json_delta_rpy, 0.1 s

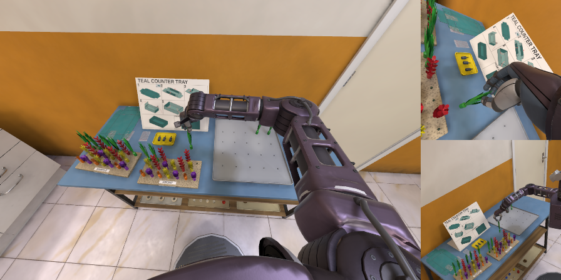R 566 -7 211, 0 0 -100, 93 37 0, 11, tips 13 27 104, 20 49 105, 5 51 105, -8 34 48, -18 34 43. Base. Head -12 50. Camera 127 -17 646, 63 -13 -77, -20 -98 0

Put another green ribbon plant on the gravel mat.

{"arm": {"position": {"x": -5.7, "y": 19.7, "z": -3.9}, "rotation": {"roll": 0.0, "pitch": 0.1, "yaw": 1.7}, "grip": 0.00}}
